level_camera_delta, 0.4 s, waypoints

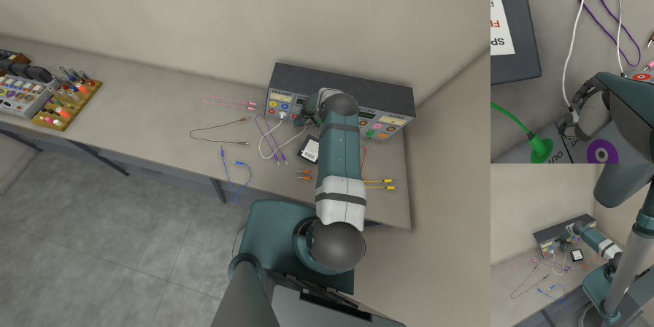R 353 885 649, 64 72 28, -76 64 11, 13, tips 17 27 108, 17 67 108, 7 43 71. Base. Camera 1778, 0 91 41, 100 0 0

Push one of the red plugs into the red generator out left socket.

R488488492500498500498t500501498i500499500m500501503 B500500500
